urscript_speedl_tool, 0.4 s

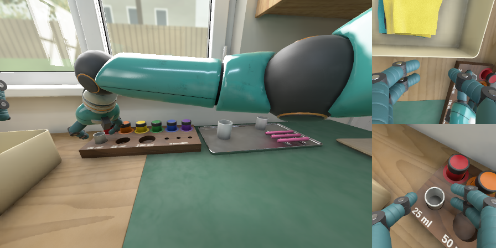R -271 165 347, -52 71 48, 67 0 74, 50, tips 0 -34 146, 12 33 147, -12 33 146. L -329 70 183, -3 98 17, -20 -18 96, 42, tips 0 30 145, 12 -29 147, -12 -29 147. Base. Head -12 22. Camera 234, 0 37 93, 100 0 0

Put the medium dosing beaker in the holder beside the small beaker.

speedl(in_tool([0.039, 0.007, -0.049, 0.00, 0.00, 0.00]), a=5) # right
rq_move(153) # right
set_thumb([0.000, 0.000, 0.000]) # right
set_index([0.000, 0.000, 0.000]) # right
set_middle([0.000, 0.000, 0.000]) # right
speedl(in_tool([0.000, 0.000, 0.000, 0.00, 0.00, 0.00]), a=5) # left
rq_move(171) # left
set_thumb([0.000, 0.000, 0.000]) # left
set_index([0.000, 0.000, 0.000]) # left
set_middle([0.000, 0.000, 0.000]) # left
set_base([0.000, 0.000, 0.000])
set_head([0.00, 0.00])
